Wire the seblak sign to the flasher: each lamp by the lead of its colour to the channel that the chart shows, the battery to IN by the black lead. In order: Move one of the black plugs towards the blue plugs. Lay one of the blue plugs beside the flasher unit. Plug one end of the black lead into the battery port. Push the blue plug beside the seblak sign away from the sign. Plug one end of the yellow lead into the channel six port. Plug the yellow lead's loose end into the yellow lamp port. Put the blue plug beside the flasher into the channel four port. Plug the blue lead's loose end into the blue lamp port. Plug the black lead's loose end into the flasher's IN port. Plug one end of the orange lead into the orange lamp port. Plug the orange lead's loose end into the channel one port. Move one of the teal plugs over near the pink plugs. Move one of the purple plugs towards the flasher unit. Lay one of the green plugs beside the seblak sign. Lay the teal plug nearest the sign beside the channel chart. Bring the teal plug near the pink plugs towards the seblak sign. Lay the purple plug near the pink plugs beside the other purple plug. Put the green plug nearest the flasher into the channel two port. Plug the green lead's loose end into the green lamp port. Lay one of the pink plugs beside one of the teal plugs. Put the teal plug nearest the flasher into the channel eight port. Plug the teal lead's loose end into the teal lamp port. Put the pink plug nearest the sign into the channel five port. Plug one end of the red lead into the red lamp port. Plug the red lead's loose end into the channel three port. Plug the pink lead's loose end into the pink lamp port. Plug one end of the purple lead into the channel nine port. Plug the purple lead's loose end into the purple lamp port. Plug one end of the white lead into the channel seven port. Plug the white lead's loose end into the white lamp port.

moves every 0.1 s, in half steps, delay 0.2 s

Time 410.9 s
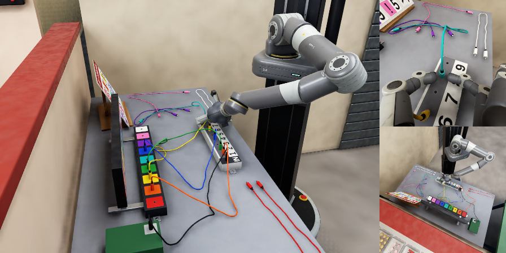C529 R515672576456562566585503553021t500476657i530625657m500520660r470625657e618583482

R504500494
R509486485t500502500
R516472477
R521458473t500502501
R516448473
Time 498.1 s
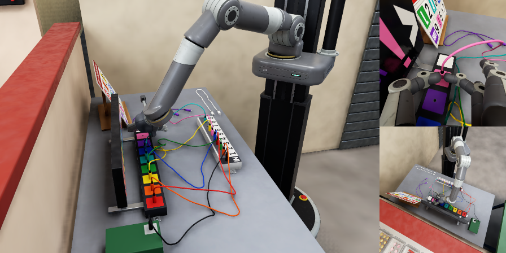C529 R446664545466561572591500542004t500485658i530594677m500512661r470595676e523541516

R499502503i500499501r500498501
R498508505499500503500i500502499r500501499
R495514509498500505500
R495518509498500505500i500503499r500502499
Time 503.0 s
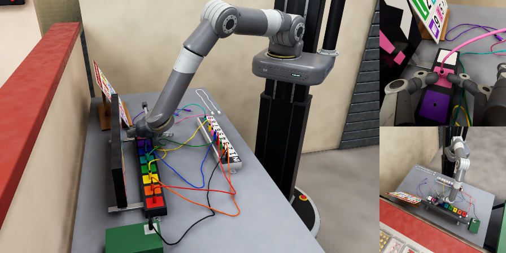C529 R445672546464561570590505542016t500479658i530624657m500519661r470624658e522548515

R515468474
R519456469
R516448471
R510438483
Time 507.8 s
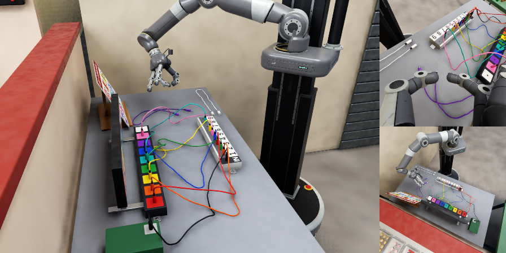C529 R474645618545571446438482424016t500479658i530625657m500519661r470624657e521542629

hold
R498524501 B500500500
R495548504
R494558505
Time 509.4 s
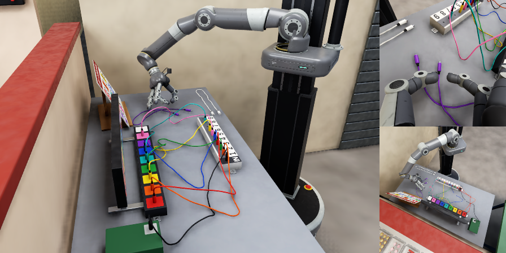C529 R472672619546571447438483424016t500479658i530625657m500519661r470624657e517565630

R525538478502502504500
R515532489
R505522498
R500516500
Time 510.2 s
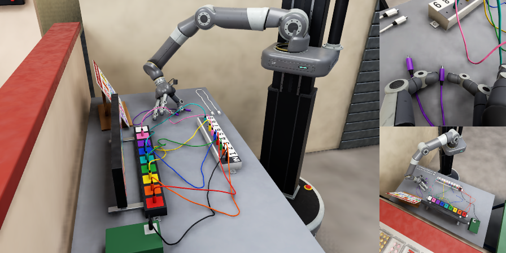C529 R478683615544573447437483424016t500479658i530625657m500519661r470624657e517565629

Rt500504500m500495499
Rt500505500m500494499
hold
Rt500504500m500495500
Rt500503500m500496500
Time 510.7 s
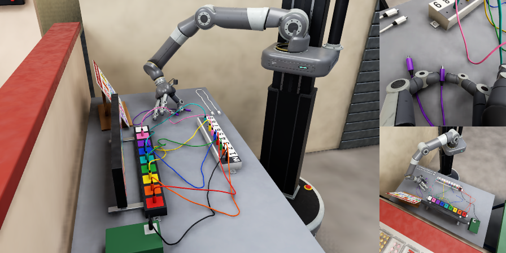C529 R478683614544573447437483424008t500483658i530625657m500514660r470624657e517565629

Rt500503500m500496500
Rt500502498i500499501m500494497r500499501
Rt500509494i500494505m500483489r500494505
Rt500516488i500493506m500474480r500493506
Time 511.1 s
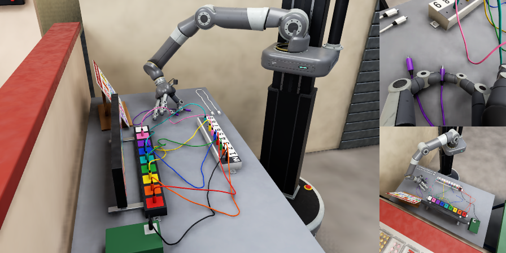C529 R478683615544573447437483424005t500484658i530625657m500512661r470624657e517565629

Rt500518487i500493506m500471478r500492506
R500500500t500519487i500492506m500470477r500492506
Ri500492506r500492506
Ri500492506r500492505
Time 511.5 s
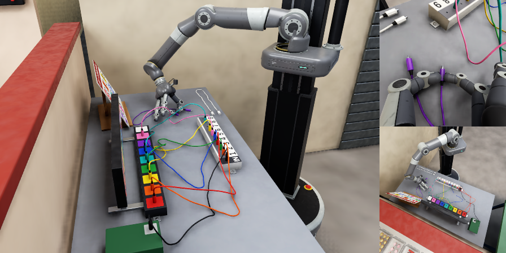C529 R478683614544573447437483424004t500484658i530617664m500512660r470616664e517565629

Ri500492505r500492505
Ri500492505r500492505
R500500500502500499500m500470478r500492505
Ri500493504r500492505
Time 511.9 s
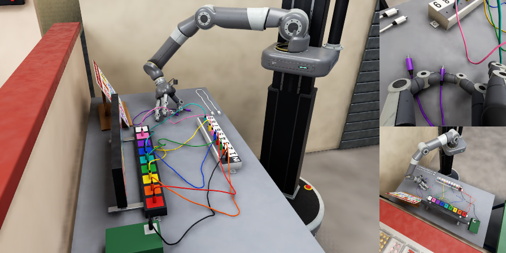C529 R478683614544573447438482424004t500484658i530607671m500512660r470609668e517565629

hold
Rr500492505
Ri500497501r500492505
R503494501
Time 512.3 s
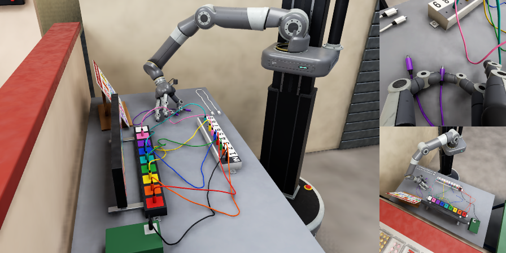C529 R477682614543573447438482424004t500484658i530600674m500512660r470607670e517565629

R503480501i500498501
R500458500i500496501
R499436498
R500418500
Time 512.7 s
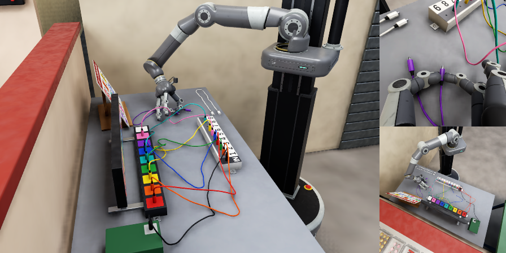C529 R478678615544573448437483424004t500484658i530598675m500512661r470600674e517560629

R502406499
R503402497503500501500
R506404493508500503500
R514416487514502507500
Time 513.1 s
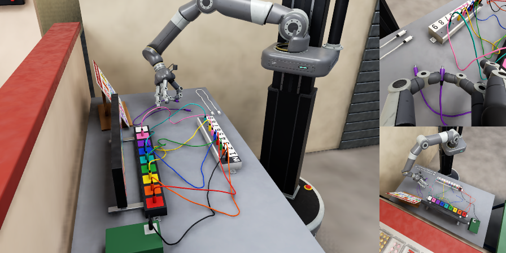C529 R478658614543574449437483424004t500484658i530594676m500512661r470600675e520542628

R521426479522504510500
R528440474528506514500e549384432
R534454467535506519500
R537464466540508521500
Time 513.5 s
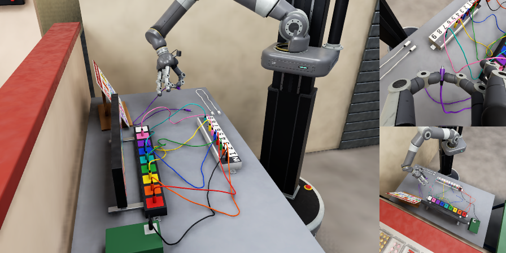C529 R482642611534585460436490424004t500484658i530594676m500512660r470600675e529517617

R539474465541508523500
R541486464542508525500e575422427
R540494462543510527500e572436435
R538498463540510526500e564450432
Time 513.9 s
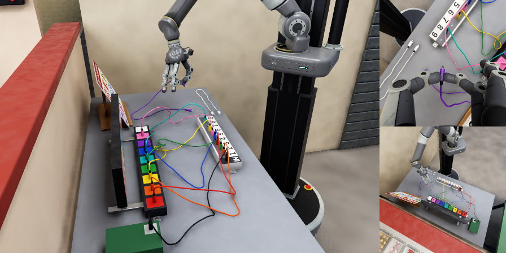C529 R490637603516598487431502427004t500484659i530594676m500512660r470600675e545496600

R535498467535508524500e555466432
R531500471529506522500e546478436
R526502475529506520500e538488433
R524502476526506519500e534496428
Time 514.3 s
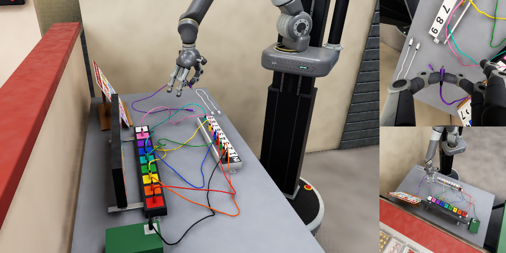C529 R498636597497599513425506434004t500484659i530594676m500511660r470600675e558488586

R521500478523504516500e533500426
R521500479523504516500e530506425
R520502480521506517500e532512420
R520504480521504517500e535518416
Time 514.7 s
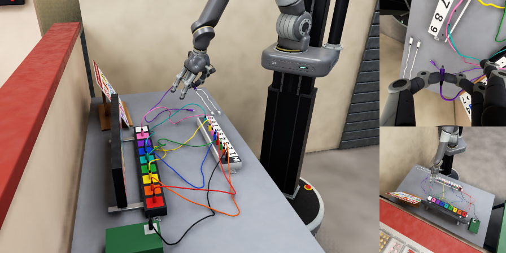C529 R503636592485594530421507439004t500484659i530594676m500511660r470600675e565487571

R521506479523504518500e537524411
R523508479524506520500e539534401
R525516478525506522500e541548392
R526530475526504524500e547572376
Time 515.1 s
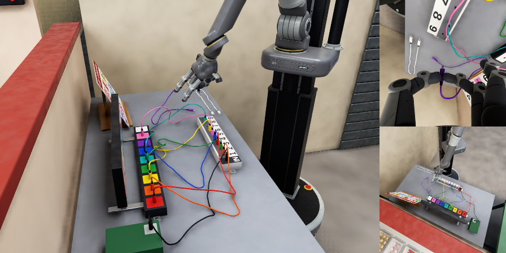C529 R508637588474586545418505443004t500484659i530594676m500511660r470600675e573492552

R524544476525504522500
R518566481519504518500
R510584489512502512500
R505582498
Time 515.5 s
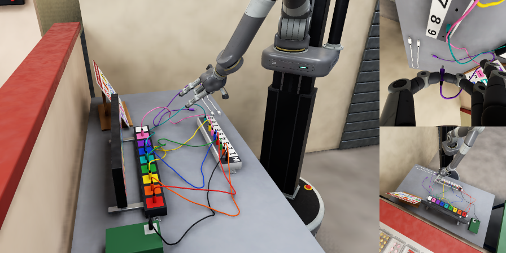C529 R513647583463572559415501447004t500484659i530594676m500511660r470600675e582511526

R502568499
R500548500t500521486m500469477r500499500
R502530499
R502512499
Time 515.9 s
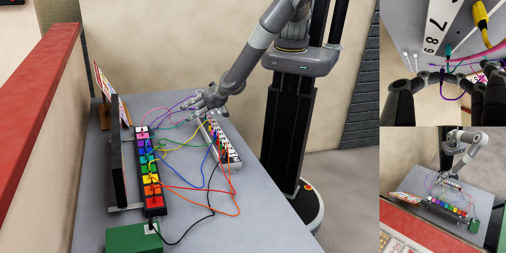C529 R513662583462569561415500447004t500484659i530594676m500511660r470599675e581529515

Rr500497501
hold
Rt500521485r500496501
hold
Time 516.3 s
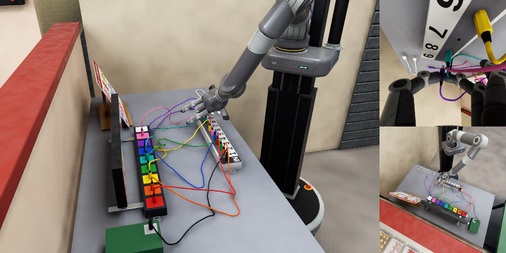C529 R513664583462570561415500447004t500484659i530594676m500511661r470597675e581530514

R500502500
R500510504504500500500
R497516508511500500500
R495518509511500500500
R497518508509500500500
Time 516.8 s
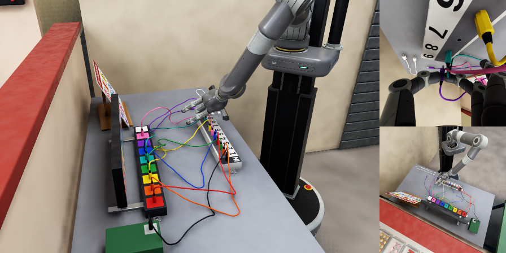C529 R513665584462568562415501447004t500484659i530594676m500511661r470594676e580533513

R500518504
R501514502
R500512500500498500500
R500510500
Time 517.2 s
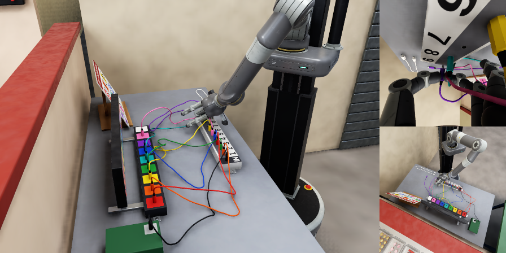C529 R512669585462565566415504447004t500484659i530594676m500511661r470594676e580539511

R500508500
hold
hold
hold
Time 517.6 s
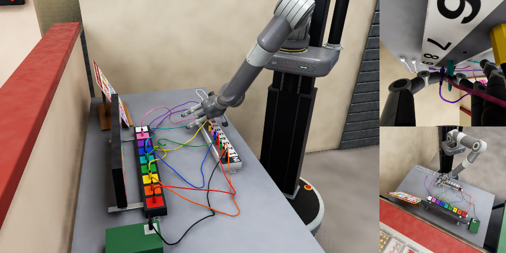C529 R512670586462565566415504447004t500484659i530594676m500511661r470594676e580540511

R498504496
R498506495
R498512496
R498518496
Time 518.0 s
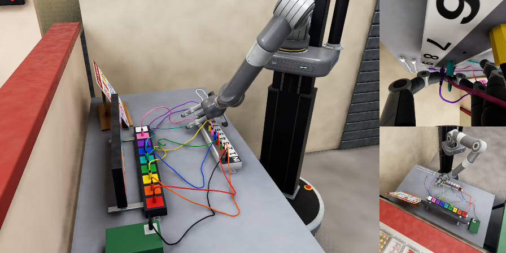C529 R512670585462565566415504447004t500484659i530594676m500511661r470594676e579540511

R498520496
R500522496
hold
R500514496
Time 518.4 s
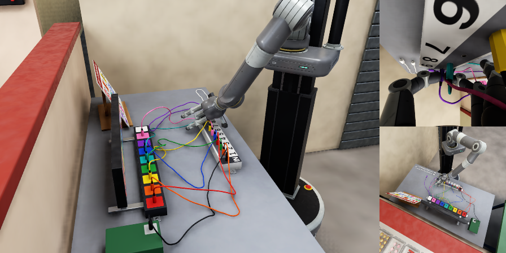C529 R512672585462566565415504447004t500484660i530594676m500511660r470594676e579542511

R500512496
R500510496
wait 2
R500500500500500500500
hold
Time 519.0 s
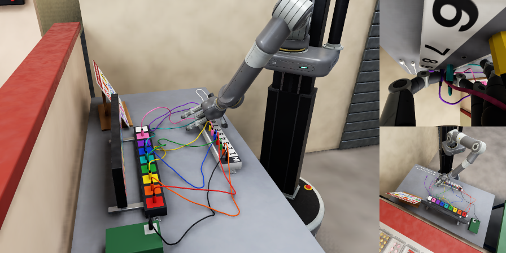C529 R512672585463566565415504447004t500484660i530594676m500511660r470594676e579542511

hold
hold
R500500500500500500500
hold
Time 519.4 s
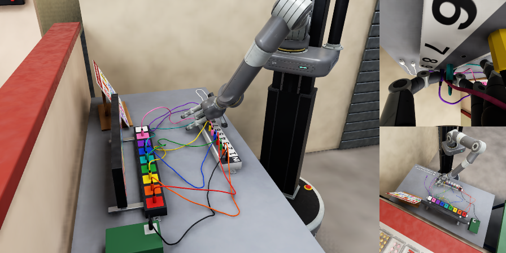C529 R512672585463567565415503448003t500484660i530594676m500510660r470594676e578541511

hold
hold
hold
R500500500500500500500
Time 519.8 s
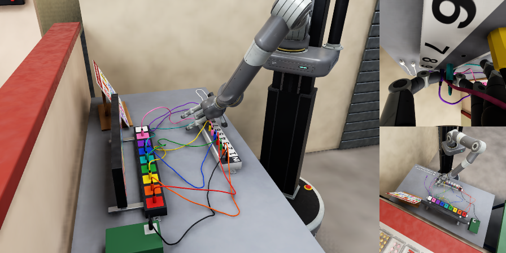C529 R512672585463567564415503448003t500484660i530594676m500510660r470594676e578540511

hold
hold
hold
Rt500521485i500502500m500471479r500502500
Rt500513491i500511495m500482488r500511495
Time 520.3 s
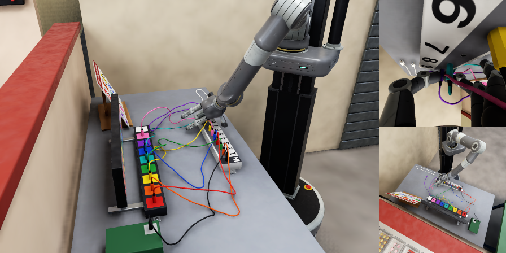C529 R512672585464568564415503448003t500484660i530595676m500510660r470595676e578540512

Rt500502496i500518490m500499497r500522488
Rt500496498i500522487m500508500r500518489
Rt500495498i500522485m500509500r500516489
Rt500494499i500519485m500509501r500513490
Rt500497500i500514487m500507501
